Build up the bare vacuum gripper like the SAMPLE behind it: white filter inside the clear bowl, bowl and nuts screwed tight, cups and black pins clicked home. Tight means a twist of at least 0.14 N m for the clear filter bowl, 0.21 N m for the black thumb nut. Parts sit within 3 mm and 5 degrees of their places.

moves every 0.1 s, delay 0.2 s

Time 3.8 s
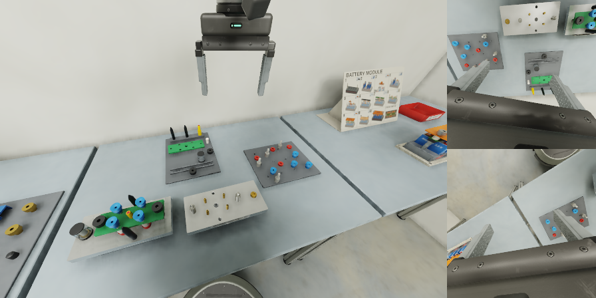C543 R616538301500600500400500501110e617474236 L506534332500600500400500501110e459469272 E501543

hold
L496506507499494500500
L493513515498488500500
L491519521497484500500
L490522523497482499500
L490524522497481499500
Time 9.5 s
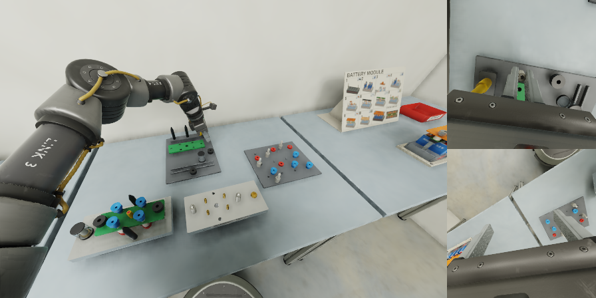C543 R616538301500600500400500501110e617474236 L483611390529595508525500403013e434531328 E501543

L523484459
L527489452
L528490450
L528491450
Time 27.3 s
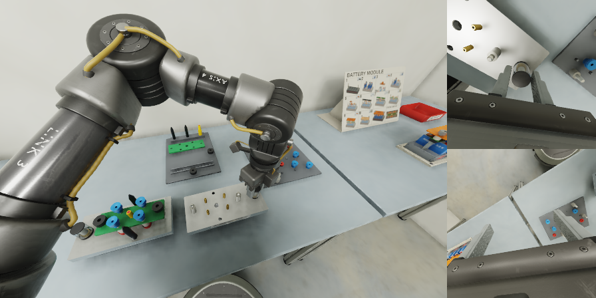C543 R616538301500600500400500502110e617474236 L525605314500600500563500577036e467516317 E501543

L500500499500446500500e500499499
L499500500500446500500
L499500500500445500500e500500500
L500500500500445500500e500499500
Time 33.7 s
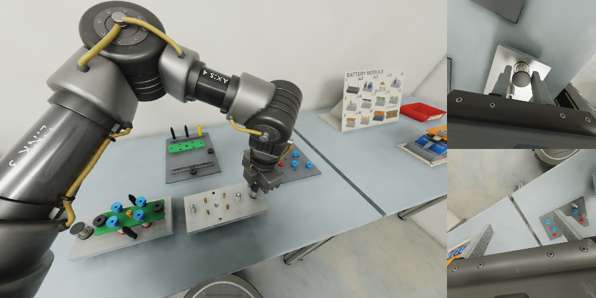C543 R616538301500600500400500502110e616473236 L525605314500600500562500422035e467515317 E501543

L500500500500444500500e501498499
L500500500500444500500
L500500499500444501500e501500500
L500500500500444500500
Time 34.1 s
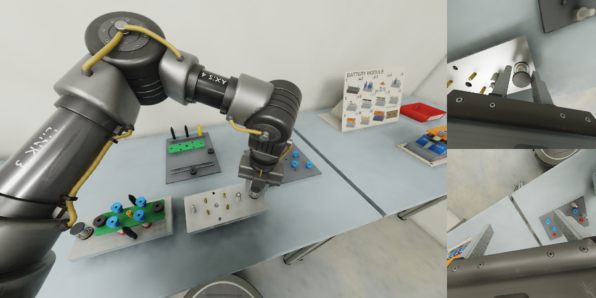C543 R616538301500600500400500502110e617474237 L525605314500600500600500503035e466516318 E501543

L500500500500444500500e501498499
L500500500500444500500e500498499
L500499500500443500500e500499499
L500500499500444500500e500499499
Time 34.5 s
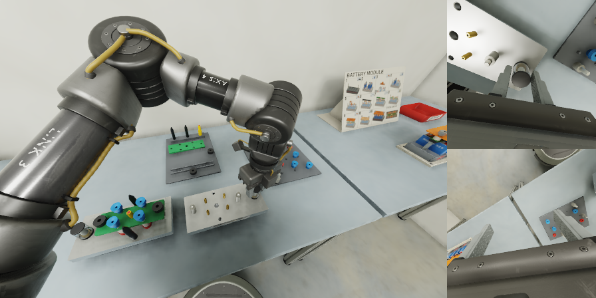C543 R616538301500600500400500502110e617474236 L525605314500600500573500568035e467516317 E501543

L499500500499444500500
L499500500500444500500e500500500
L500500500500444500500e501498499
L500500500500444500500
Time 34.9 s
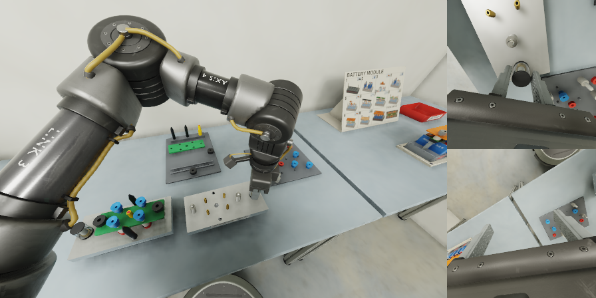C543 R616538301500600500400500501110e617473236 L525605314500600500499500600035e467516318 E501543

L500500499500447500500e499504502
L500500500500467500500
L500500500500488500500
hold
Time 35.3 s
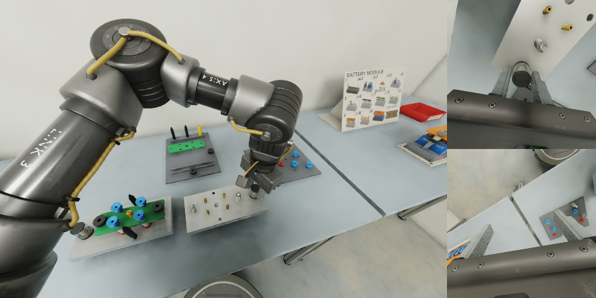C543 R616538301500600500400500501110e617473236 L525605314500600500435500576035e467517318 E501543

L499500500500500500464
hold
hold
hold
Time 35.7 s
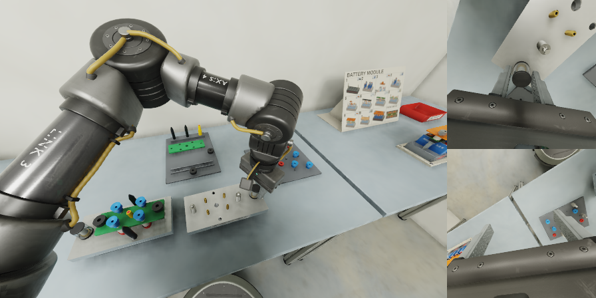C543 R616538301500600500400500502110e617473236 L525605314500600500434500575029e467517318 E501543

L500500500500504500500
L500500500500523500500
L500500500500543500500e501489495
L500500500500554500500
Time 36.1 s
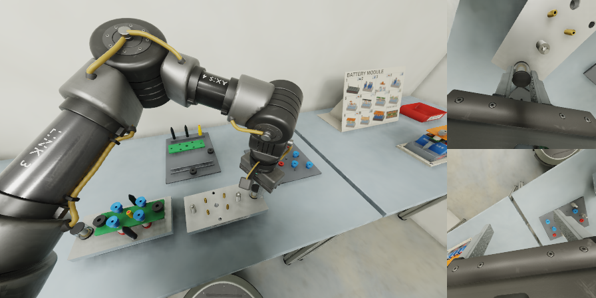C543 R616538301500600500400500502110e617473236 L525605314500600500453500588028e467517318 E501543

L500500500500556500500
L500500500500557500500e502487492
L500500500500556500500
L500500500500556500500
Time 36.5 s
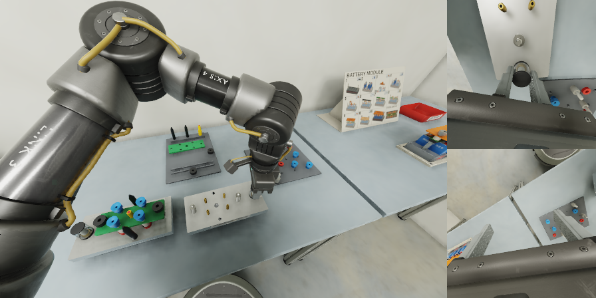C543 R616538301500600500400500501110e617474236 L525605314500600500522500598028e468512315 E501543

L500500500500557500500
L500500500500557500500e504487491
L500500500500556500500
L500500500500555500500
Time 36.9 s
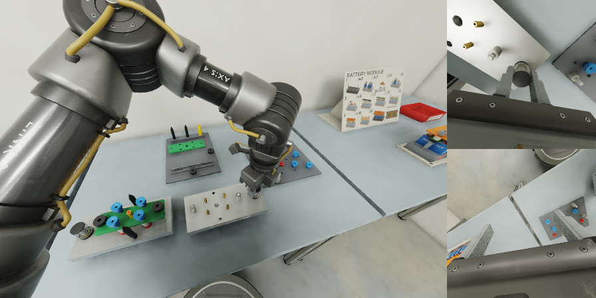C543 R616538301500600500400500502110e617474236 L525605314500600500587500550028e469507312 E501543

L500500500500556500500e505488489
L500500500500557500500
L500500500500556500500
L500500500500557500500
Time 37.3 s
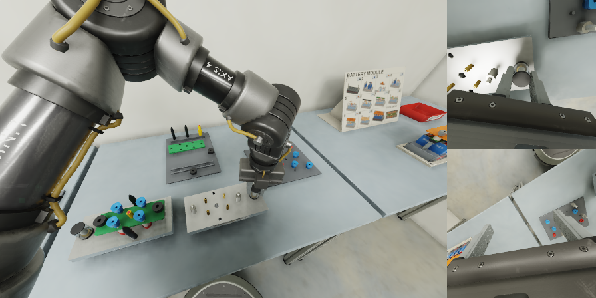C543 R616538301500600500400500501110e617474236 L525605314500600500596500471028e471502307 E501543

L500500500500557500500e503495495
L500500500500556500500
L500500500500555500500e500500500
L500500500500556500500
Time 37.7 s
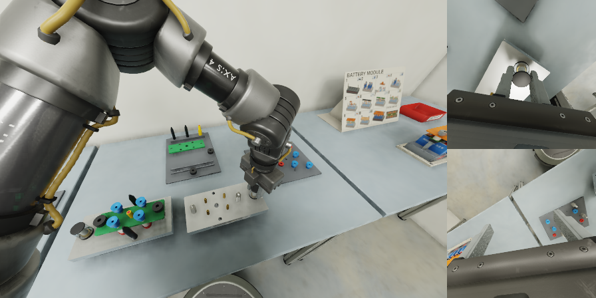C543 R616538301500600500400500502110e617474236 L525605314500600500534500406028e472499305 E501543

L500500500500556500500e499501501
L500500500500556500500
L500500500500557500500e499501502
L500500500500556500500
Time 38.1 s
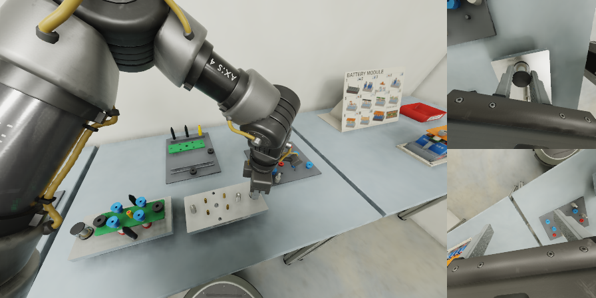C543 R616538301500600500400500501110e617474236 L525605314500600500464500407028e473499304 E501543

L500500500500556500500e499501501
L500500500500557500500e499501501
L500500500500556500500e498502503
L500500500500556500500
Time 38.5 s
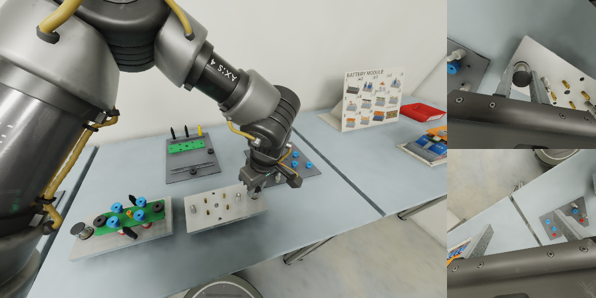C543 R616538301500600500400500501110e617474236 L525605314500600500407500463028e472499305 E501543

L500500500500552500500e499501501
L500500500500534500500
hold
hold
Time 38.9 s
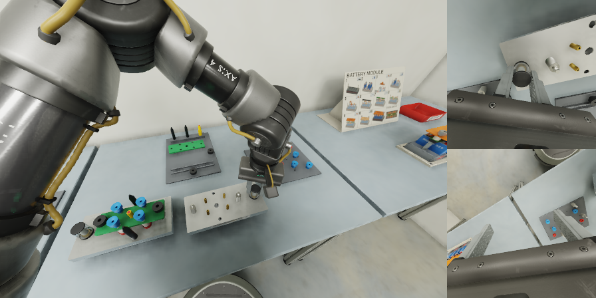C543 R616538301500600500400500501110e617474236 L525605314500600500405500531028e472500305 E501543

L500500500500500500500
L500500500500500500510
L500500500500500500507
hold
hold
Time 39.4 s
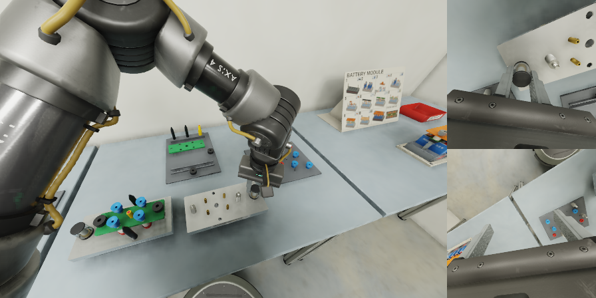C543 R616538301500600500400500501110e617474236 L525605314500600500405500532038e472500305 E501543

L500500500500496500500
L500500500500477500500
L500500500500457500500
L499500500500447500500
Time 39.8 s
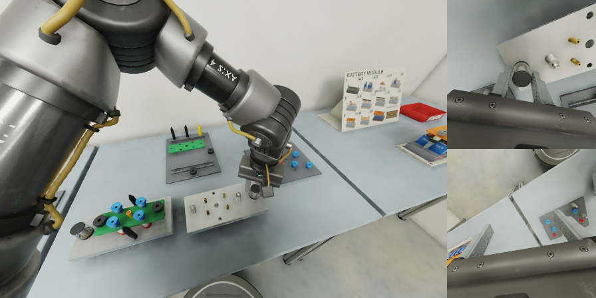C543 R616538301500600500400500501110e617474236 L525605314500600500404499526035e472501306 E501543

L499500500500444500500
L500499500500444500500
L500500500500444500500
L500500500500444500500
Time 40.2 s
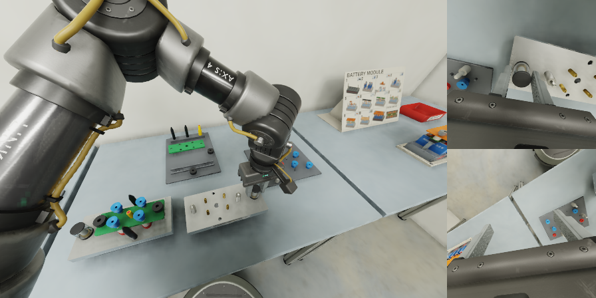C543 R616538301500600500400500501110e617474236 L525605314500600500412500452035e470505310 E501543

L500500500500444500500
L500500500501444500500
L499500500501444500500
L500500500500444500500e498509506
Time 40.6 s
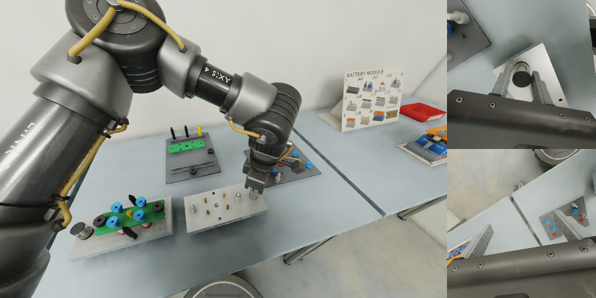C543 R616538301500600500400500501110e617474236 L525605314500600500475500403035e468511314 E501543

L500500500500444500500
L500500499500444500500
L500500499500443500500
L500500500500443500500e500505502
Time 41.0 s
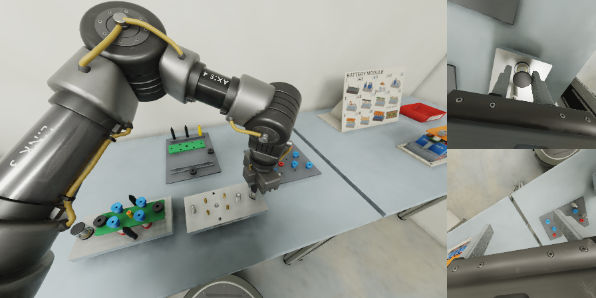C543 R616538301500600500400500502110e617474236 L525606314500600500562500422035e467515317 E501543

L499500500500444500500e500499499
L499500500500445500500e500499499
L500500500500444500500e501498499
L500500500500444500500
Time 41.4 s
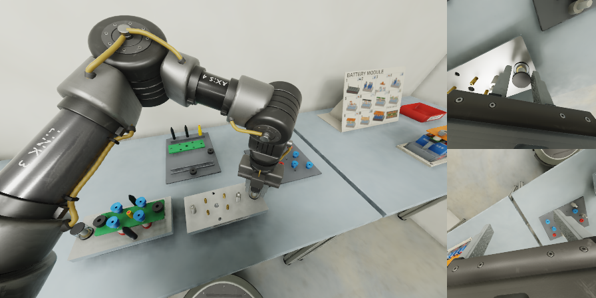C543 R616538301500600500400500501110e617474236 L525605314500600500599500483035e467516317 E501543

L500500500500444500500e501501500
L500500500499444500500e500499499
L500499500500443500500e501499499
L499499499500444500500e501499499
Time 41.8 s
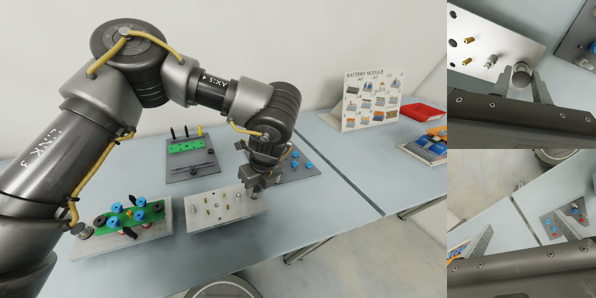C543 R616538301500600500400500501110e617474236 L525605314500600500580500560035e467516317 E501543

L499500499500445500500
L500500500499444500500e501498499
L500500500499443500500
L500500500500444500500e500504502
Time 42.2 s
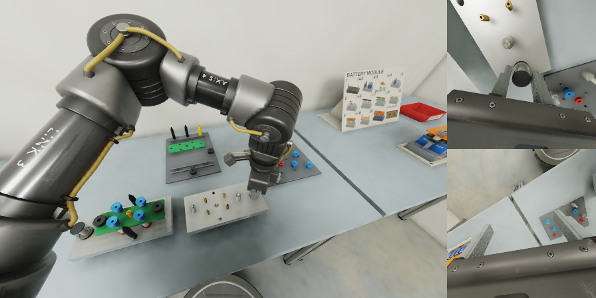C543 R616538301500600500400500501110e617473237 L525605314500600500510500599035e467516318 E501543

L500501500500449500500e500504502
L499500500500467500500
L499500500500487500500
hold
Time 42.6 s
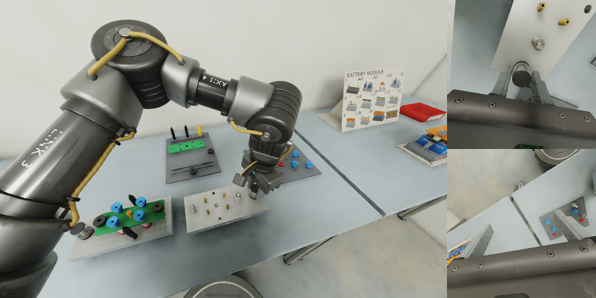C543 R616538301500600500400500502110e617474236 L525606314500600500436500577035e467518318 E501543

L500500500500500500464
hold
hold
hold
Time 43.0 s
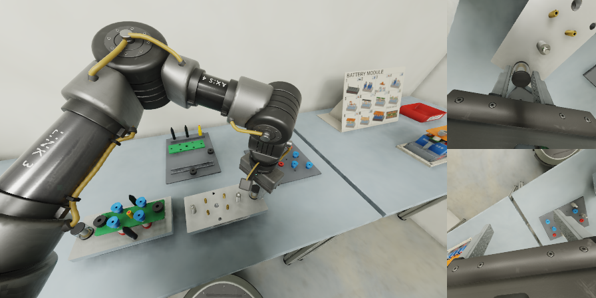C543 R616538301500600500400500501110e617474236 L525606314500600500435500576035e467518318 E501543

hold
hold
L500499500500504500500
L500500500500522500500
L500500500500541500500e501489494
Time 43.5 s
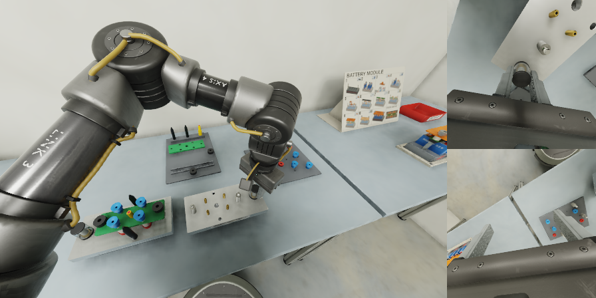C543 R616538301500600500400500501110e617474236 L525606314500600500436500577028e467518318 E501543

L500500500500551500500
L500500500500553500500
L500500500500553500500
L500500500500553500500e503487492
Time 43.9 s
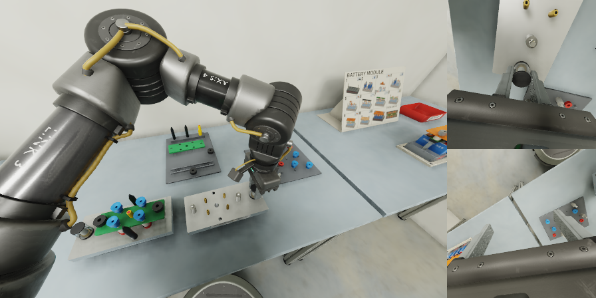C543 R616538301500600500400500501110e617474237 L525605314500600500488500599028e467513316 E501543

L500500500500552500500
L500500500500553500500
L500500500500553500500
L500500500500553500500e503488491
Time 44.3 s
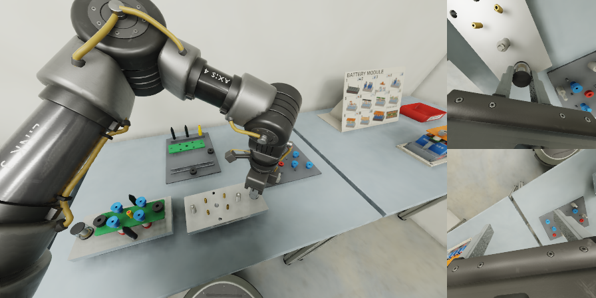C543 R616538301500600500400500502110e617474237 L525605314500600500561500579028e469509313 E501543

L500500500500553500500
L500500500500553500500
L500500500500553500500
L500500500500554500500e505488490
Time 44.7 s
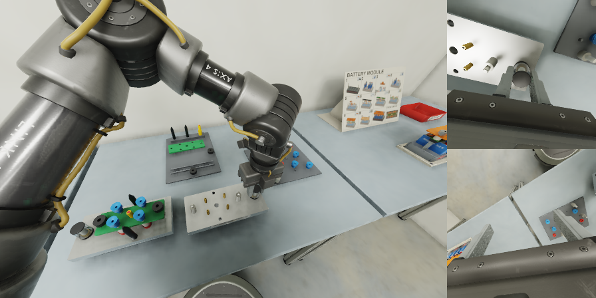C543 R616538301500600500400500501110e617473237 L525605314500600500600500504028e470504310 E501543

L500500500500554500500
L500500500500553500500
L500500500500553500500e501496496
L500500500500553500500
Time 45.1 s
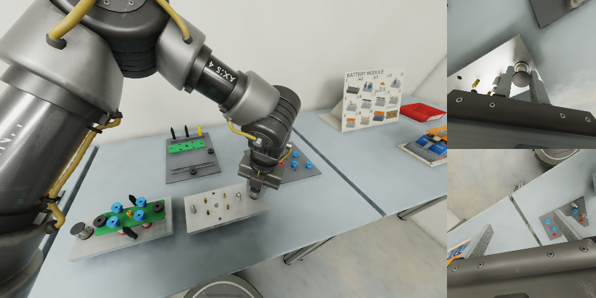C543 R616538301500600500400500502110e617474237 L525606314500600500574500432028e472500306 E501543

L500500500500554500500e499501501
L500500500500550500500
L500500500500533500500
L500500500500514500500
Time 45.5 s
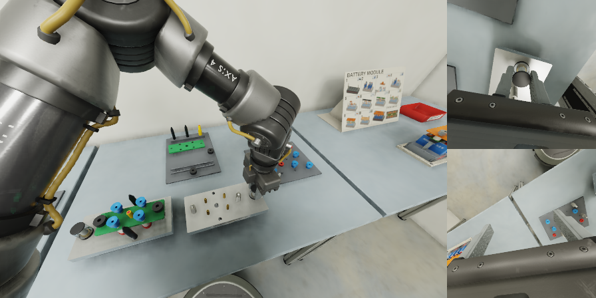C543 R616538301500600500400500501110e617474237 L525606314500600500517500401030e472500305 E501543

hold
hold
L500500500500501500510
L500500500500501500507
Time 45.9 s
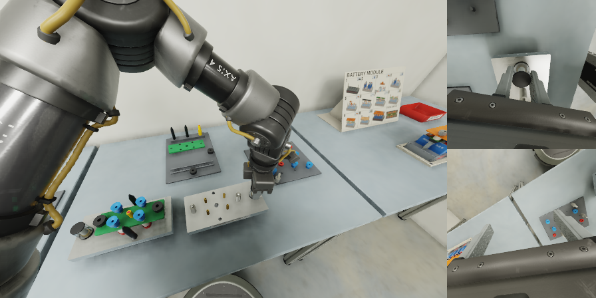C543 R616538301500600500400500501110e617474236 L525606314500600500498500400029e472500305 E501543

hold
hold
R501500499 L499497500
R506503492502502503500e507504487 L499486500
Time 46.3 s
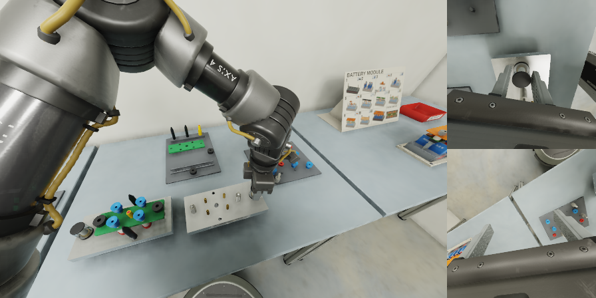C543 R616538301500600500400500501110e617474236 L525606314500600500497500400036e472500305 E501543

R511507484504504506500e516511473 L498474501
R516515475506505511500e535528463 L491467504500499500500
R518523470508505515500e549545457 L482467508500498500500
R513530474508504517500e551556460 L469476515500497500500
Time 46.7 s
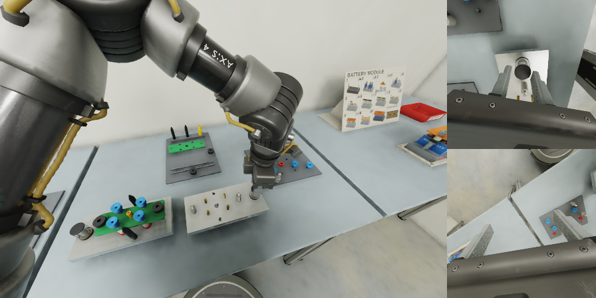C543 R621541295491599505401491506110e625479227 L524596315500600500497500400036e469494302 E501543

R505534481507501517500e547562468 L458486521500496501500
R494536491506498517500e542564480 L451491525499496500500
R485536498506496516500 L451491525499496500500
R478534504506494516500 L451491524500496500500
